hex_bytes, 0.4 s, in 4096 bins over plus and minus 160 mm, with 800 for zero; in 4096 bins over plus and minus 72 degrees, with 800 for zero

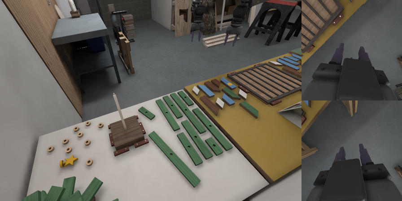R 348 463 1163, -4 95 -29, -99 0 13, 46. L 576 464 1049, -5 99 -9, -88 0 47, 48. Base. Camera 696, -4 70 71, 100 6 0

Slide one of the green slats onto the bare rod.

80080080080080080083D8008008008008008007C997A7B8836
